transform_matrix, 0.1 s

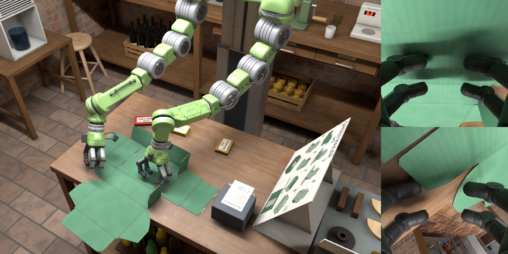R 805 -185 25, 53 21 -82, 36 82 45, 44, tips 18 -32 132, 18 28 130, -18 28 130, -18 -28 130. L 710 36 8, 34 -2 -94, 3 100 0, 38, tips 18 28 131, 18 -27 130, -18 -28 130, -18 28 130. Base. Camera 1350 647 1071, -61 -41 -67, -55 83 -1
right matrix: -0.767 0.359 0.533 0.805 0.531 0.820 0.212 -0.185 -0.361 0.445 -0.819 0.025; gripper: 0.044; thumb: 0.018 -0.032 0.132; index: 0.018 0.028 0.130; middle: -0.018 0.028 0.130; ring: -0.018 -0.028 0.130
left matrix: -0.940 0.032 0.341 0.710 0.029 0.999 -0.015 0.036 -0.341 -0.004 -0.940 0.008; gripper: 0.038; thumb: 0.018 0.028 0.131; index: 0.018 -0.027 0.130; middle: -0.018 -0.028 0.130; ring: -0.018 0.028 0.130
base: 0.000 0.000 0.000

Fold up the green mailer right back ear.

right matrix: -0.763 0.354 0.541 0.806 0.572 0.760 0.310 -0.180 -0.302 0.546 -0.782 0.034; gripper: 0.030; thumb: 0.019 -0.024 0.129; index: 0.018 0.029 0.130
left matrix: -0.940 0.034 0.340 0.708 0.032 0.999 -0.014 0.037 -0.340 -0.002 -0.940 -0.008; gripper: 0.049; thumb: 0.018 0.031 0.134; index: 0.018 -0.034 0.135; ring: -0.018 0.029 0.131
